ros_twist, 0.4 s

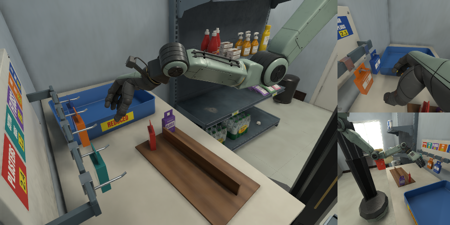R 612 549 224, 28 52 -81, 89 -47 1, 66, tips 19 14 148, 27 99 150, 5 98 150, -16 99 146. Camera 178 892 552, 45 -70 -54, -84 -54 -1

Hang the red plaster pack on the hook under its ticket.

twist: {linear: {x: -0.102, y: -0.185, z: -0.063}, angular: {x: -0.02, y: 0.02, z: -0.40}}
gripper: {position: 0.066}
thumb: {thumb_x: 0.000, thumb_y: 0.000, thumb_z: 0.000}
index: {index_x: 0.000, index_y: 0.000, index_z: 0.000}
middle: {middle_x: 0.000, middle_y: 0.000, middle_z: 0.000}
ring: {ring_x: 0.000, ring_y: 0.000, ring_z: 0.000}
